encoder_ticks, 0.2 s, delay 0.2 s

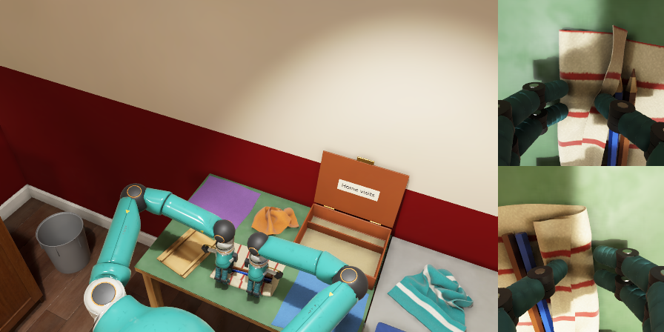R joints 129 58 -88 116 99 -79 -98, 448 -72 27, 1 0 -100, -100 -5 -1, 22, tips 0 -20 146, 12 19 147, -12 19 146. L joints 132 53 -90 114 -80 77 90, 448 45 26, 2 -1 -100, 100 5 2, 22, tips 0 21 146, 12 -19 146, -12 -19 147. Torso joints 296. Base. Camera -341 -406 1336, 68 32 -66, 43 -90 0
3518,2706,1050,3370,3171,1148,938,22,0,-20,146,12,19,147,-12,19,146,3551,2654,1020,3342,1135,2923,3074,22,0,21,146,12,-19,146,-12,-19,147,296,0,0,2048

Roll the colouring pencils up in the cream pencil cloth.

3514,2709,1051,3393,3172,1151,963,20,0,-18,146,12,20,147,-12,19,146,3547,2654,1020,3355,1136,2921,3076,20,0,19,146,12,-20,147,-12,-18,147,296,0,0,2048
